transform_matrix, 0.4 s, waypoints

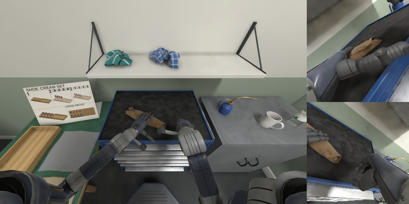R 381 -131 1037, 12 2 -99, 96 -27 11, 26, tips 15 26 125, 21 67 125, 4 67 125, -13 68 122, -27 70 109. L 461 53 935, 33 -21 -92, -82 42 -39, 96, tips 122 -1 32, 27 -144 97, 4 -153 102, -18 -145 97, -40 -123 85. Base. Head 0 46. Camera 113 1 1549, 70 0 -72, 0 -100 0
right matrix: 0.267 0.957 0.115 0.381 0.963 -0.270 0.019 -0.131 0.049 0.106 -0.993 1.037; gripper: 0.026; thumb: 0.015 0.026 0.125; index: 0.021 0.067 0.125; middle: 0.004 0.067 0.125; ring: -0.013 0.068 0.122; little: -0.027 0.070 0.109
left matrix: -0.463 -0.821 0.334 0.461 -0.886 0.415 -0.208 0.053 0.032 -0.392 -0.919 0.935; gripper: 0.096; thumb: 0.122 -0.001 0.032; index: 0.027 -0.144 0.097; middle: 0.004 -0.153 0.102; ring: -0.018 -0.145 0.097; little: -0.040 -0.123 0.085
base: 0.000 0.000 0.000
head: 0.002 0.798

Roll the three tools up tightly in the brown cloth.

right matrix: 0.267 0.957 0.115 0.381 0.963 -0.271 0.018 -0.131 0.049 0.106 -0.993 1.037; gripper: 0.027; middle: 0.003 0.067 0.126
left matrix: -0.459 -0.824 0.331 0.463 -0.888 0.412 -0.206 0.051 0.034 -0.389 -0.921 0.923; thumb: 0.121 0.000 0.032; index: 0.027 -0.143 0.097; ring: -0.018 -0.144 0.098
base: 0.001 0.000 0.000
